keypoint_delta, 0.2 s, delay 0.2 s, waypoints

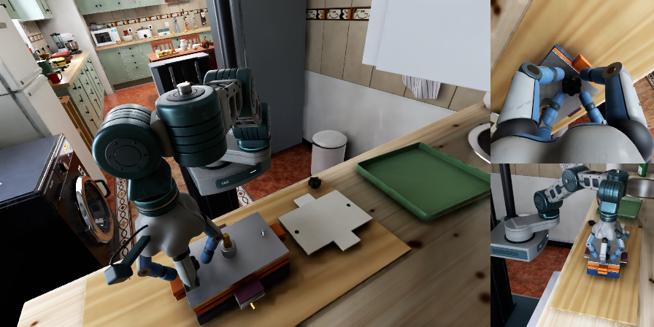R -149 382 242, 0 100 0, -44 0 90, 45, tips 0 -32 157, 31 0 157, 0 32 157, -32 0 158. Base. Camera 484, -7 58 82, 99 11 0

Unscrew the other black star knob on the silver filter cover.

R500500500501500505499500494t500500500i500500500m500500500r500500500 B500500500
